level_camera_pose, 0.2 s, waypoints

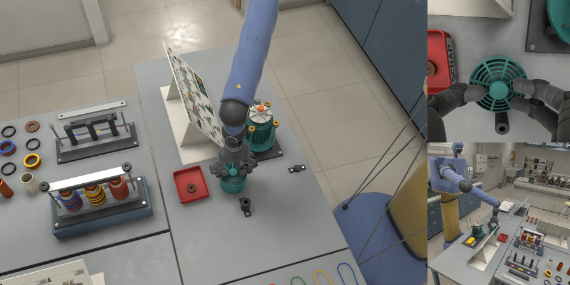R 70 1275 725, 3 100 1, 97 -3 25, 38, tips 0 -31 158, 15 30 160, -15 29 160. Base. Camera 1357, 0 83 56, 100 0 0
R518819431503600501597497525038t500500500i500500500m500500500 B500500500

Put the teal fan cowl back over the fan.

R518819431503600501597497525027t500507500i500495500m500495500 B499500500
